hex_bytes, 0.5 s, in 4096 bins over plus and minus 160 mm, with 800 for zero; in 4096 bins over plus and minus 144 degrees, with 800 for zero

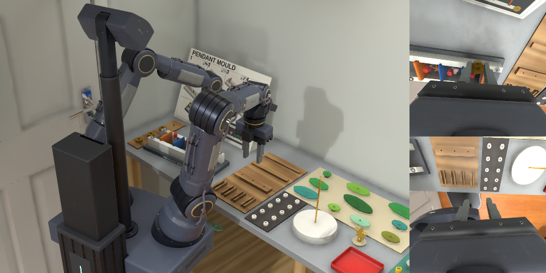R 149 1023 1562, 0 100 0, 79 0 -62, 40. L 18 1145 1892, 0 100 1, 82 1 -58, 27. Camera 1236, 0 52 85, 100 0 0

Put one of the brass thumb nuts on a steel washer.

802806802800800800A316E8AB27697FF7FC823D69
